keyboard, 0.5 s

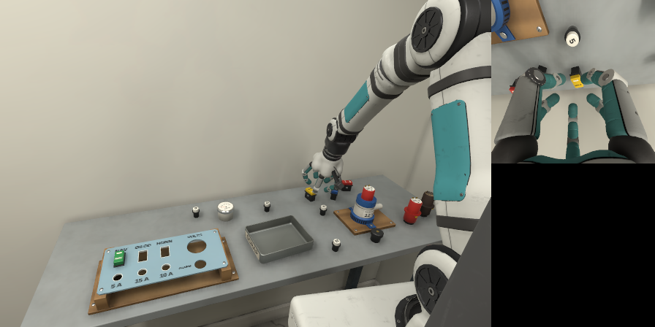R 271 498 833, -4 92 38, -69 -30 66, 50, tips 0 -33 146, 31 -10 147, 19 27 146, -20 26 146, -31 -10 146. Base. Camera 590, 1 46 89, 100 -2 0

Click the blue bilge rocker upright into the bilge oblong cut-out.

> d73 f25 w41 k20 q19 l5
